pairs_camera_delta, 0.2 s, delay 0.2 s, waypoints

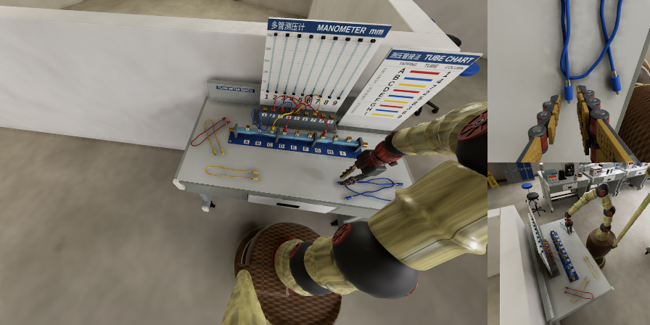R 476 77 760, -11 51 86, 4 86 -50, 23. Base. Camera 751, 0 -50 -87

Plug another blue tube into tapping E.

position x=-4 y=+15 z=+23 rotation rx=+0.4 ry=+0.2 rz=+0.0 | base forward=+1 left=+0 turn_left=+0.0
